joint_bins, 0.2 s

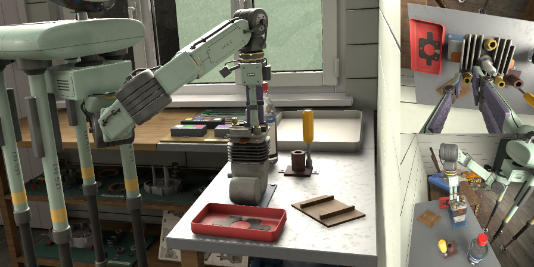R joints 29 109 -63 107 118 -108 57, 581 197 234, 0 0 -100, -50 87 0, 19. Torso joints 614. Base. Camera 1313 -813 536, -65 71 -26, 75 66 -8

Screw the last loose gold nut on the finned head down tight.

130 131 126 128 129 130 40 41 128 128 128 128
